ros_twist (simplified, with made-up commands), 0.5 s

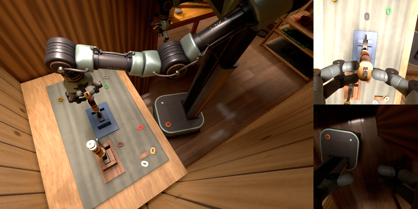R 183 -282 877, -7 0 -100, 19 -98 -2, 37, tips 0 -28 129, 12 27 130, -12 26 131. L 630 208 1019, 2 -12 -99, -94 -35 2, 18, tips 0 18 129, 12 -18 131, -12 -18 130. Base. Camera 473 571 1547, -18 -46 -87, -97 21 9

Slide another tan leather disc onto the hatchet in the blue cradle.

right_twist: {linear: {x: 0.000, y: 0.000, z: 0.000}, angular: {x: 0.00, y: 0.00, z: 0.00}}
right_gripper: {position: 0.037}
right_thumb: {thumb_x: 0.000, thumb_y: 0.000, thumb_z: 0.000}
right_index: {index_x: 0.000, index_y: 0.000, index_z: 0.000}
right_middle: {middle_x: 0.000, middle_y: 0.000, middle_z: 0.000}
left_twist: {linear: {x: 0.000, y: -0.001, z: -0.063}, angular: {x: 0.00, y: 0.00, z: 0.00}}
left_gripper: {position: 0.004}
left_thumb: {thumb_x: 0.000, thumb_y: 0.000, thumb_z: 0.000}
left_index: {index_x: 0.000, index_y: 0.000, index_z: 0.000}
left_middle: {middle_x: 0.000, middle_y: 0.000, middle_z: 0.000}
cmd_vel: {linear: {x: 0.000, y: 0.000}, angular: {z: 0.000}}
